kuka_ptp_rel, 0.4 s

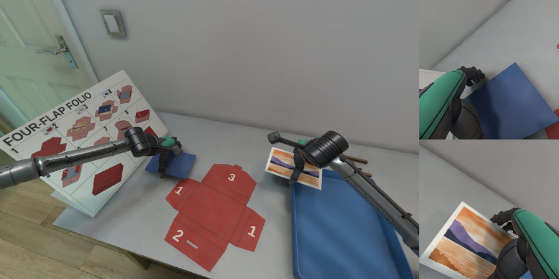R joints 26 40 -31 113 13 -85 58, 515 -234 845, 3 0 -100, 93 -37 3, 96, tips 15 -22 117, 21 107 123, 4 113 121, -13 106 121, -28 103 103. L joints 66 49 -85 93 42 -45 49, 563 184 778, -1 -1 -100, -98 20 0, 96, tips 15 25 115, 21 -119 116, 4 -120 118, -13 -120 113, -28 -116 93. Torso joints 260. Base. Head 4 38. Camera 133 6 1317, 72 6 -70, 7 -100 -1

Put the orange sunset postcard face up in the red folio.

R: PTP_REL {A1 0.53, A2 -7.98, A3 -8.81, A4 4.90, A5 -9.72, A6 -9.96, A7 7.00}
L: PTP_REL {A1 0.02, A2 0.03, A3 0.01, A4 0.08, A5 -0.02, A6 -0.04, A7 0.03}
